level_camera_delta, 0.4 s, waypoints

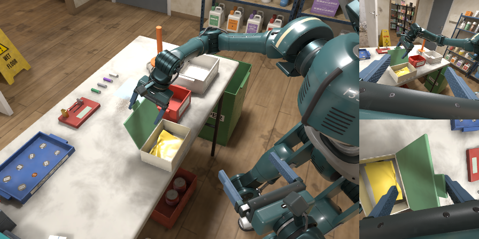R -116 649 661, -40 91 -8, -86 -34 38, 90. L 146 466 316, -37 7 92, 93 0 38, 110. Camera 1564, 0 72 70, 100 -1 0

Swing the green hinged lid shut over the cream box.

R542479482501499501500
